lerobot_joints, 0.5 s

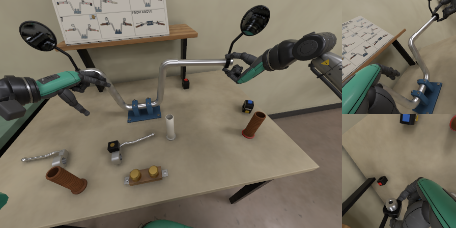R joints 71 37 -44 95 -108 64 -12, 662 -61 255, 61 79 0, 6 -5 -100, 22, tips 12 21 124, 14 72 126, 6 45 63, -10 43 56, -22 42 51. L joints 80 125 -71 138 118 -18 -20, 422 351 220, 44 -16 -88, -83 30 -47, 96, tips 15 10 124, 24 -103 125, 7 -103 125, -10 -40 66, -22 -39 60. Torso joints 192. Base. Head 14 34. Camera 167 22 460, 68 20 -71, 24 -97 -5
{"right_j1.pos": 70.8, "right_j2.pos": 37.3, "right_j3.pos": -43.5, "right_j4.pos": 95.2, "right_j5.pos": -108.0, "right_j6.pos": 64.2, "right_j7.pos": -12.2, "right_grip.pos": 23, "right_thumb_x.pos": 12.3, "right_thumb_y.pos": 21.5, "right_thumb_z.pos": 123.9, "right_index_x.pos": 14.1, "right_index_y.pos": 71.9, "right_index_z.pos": 125.9, "right_middle_x.pos": 6.4, "right_middle_y.pos": 45.4, "right_middle_z.pos": 62.7, "right_ring_x.pos": -10.2, "right_ring_y.pos": 42.6, "right_ring_z.pos": 55.8, "right_little_x.pos": -21.9, "right_little_y.pos": 41.5, "right_little_z.pos": 51.1, "left_j1.pos": 79.6, "left_j2.pos": 125.2, "left_j3.pos": -71.4, "left_j4.pos": 137.5, "left_j5.pos": 117.6, "left_j6.pos": -18.0, "left_j7.pos": -20.3, "left_grip.pos": 100, "left_thumb_x.pos": 15.4, "left_thumb_y.pos": 9.8, "left_thumb_z.pos": 123.6, "left_index_x.pos": 23.7, "left_index_y.pos": -103.2, "left_index_z.pos": 125.2, "left_middle_x.pos": 6.8, "left_middle_y.pos": -103.3, "left_middle_z.pos": 125.4, "left_ring_x.pos": -10.1, "left_ring_y.pos": -39.9, "left_ring_z.pos": 66.1, "left_little_x.pos": -21.7, "left_little_y.pos": -39.4, "left_little_z.pos": 59.5, "t1.pos": 192.1, "forward.pos": 0.0, "left.pos": 0.0, "turn_left.pos": 0.0, "pan.pos": 14.3, "tilt.pos": 34.5}

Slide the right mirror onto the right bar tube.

{"right_j1.pos": 70.8, "right_j2.pos": 37.3, "right_j3.pos": -43.6, "right_j4.pos": 95.2, "right_j5.pos": -108.1, "right_j6.pos": 64.2, "right_j7.pos": -12.1, "right_grip.pos": 29, "right_thumb_x.pos": 13.8, "right_thumb_y.pos": 17.4, "right_thumb_z.pos": 124.0, "right_index_x.pos": 15.1, "right_index_y.pos": 76.1, "right_index_z.pos": 124.9, "right_middle_x.pos": 6.4, "right_middle_y.pos": 44.7, "right_middle_z.pos": 71.0, "right_ring_x.pos": -10.2, "right_ring_y.pos": 41.3, "right_ring_z.pos": 61.6, "right_little_x.pos": -21.0, "right_little_y.pos": 38.9, "right_little_z.pos": 56.6, "left_j1.pos": 79.6, "left_j2.pos": 125.2, "left_j3.pos": -71.4, "left_j4.pos": 137.5, "left_j5.pos": 117.6, "left_j6.pos": -18.0, "left_j7.pos": -20.2, "left_grip.pos": 100, "left_thumb_x.pos": 15.4, "left_thumb_y.pos": 10.0, "left_thumb_z.pos": 124.3, "left_index_x.pos": 23.6, "left_index_y.pos": -103.2, "left_index_z.pos": 125.4, "left_middle_x.pos": 6.7, "left_middle_y.pos": -104.2, "left_middle_z.pos": 125.3, "left_ring_x.pos": -10.1, "left_ring_y.pos": -39.8, "left_ring_z.pos": 66.0, "left_little_x.pos": -21.5, "left_little_y.pos": -39.4, "left_little_z.pos": 59.6, "t1.pos": 192.1, "forward.pos": 0.1, "left.pos": -0.1, "turn_left.pos": 0.0, "pan.pos": 14.2, "tilt.pos": 34.5}
